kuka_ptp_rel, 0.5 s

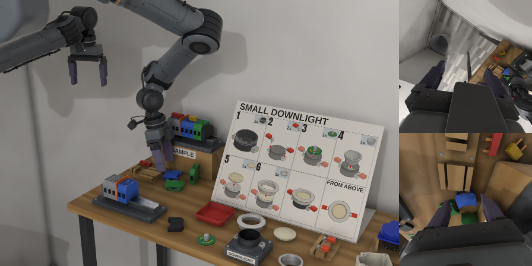R joints 46 51 -90 93 -63 -37 -139, 341 -343 52, -1 -21 -98, 100 -6 0, 70. L joints 24 -11 -40 88 19 -114 24, 460 -54 268, 0 0 -100, 0 -100 0, 94. Torso joints 612. Base. Camera -1054 -744 707, 91 19 -36, 20 -98 0

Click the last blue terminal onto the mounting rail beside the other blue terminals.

R: PTP_REL {A1 -1.76, A2 -2.56, A3 -1.28, A4 -5.47, A5 4.76, A6 0.55, A7 -3.73}
R: GRIP(30.0)
